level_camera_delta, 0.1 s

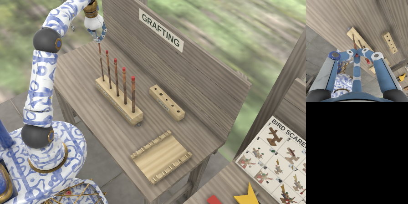R -227 936 1144, 10 99 8, 85 -4 -53, 2, tips 0 -9 145, 7 4 146, -8 5 146. Base. Camera 2067, 3 78 63, 100 -4 0

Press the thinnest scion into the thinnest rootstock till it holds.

R499505499499500499510t500518490i478488483m521486484 B500500500
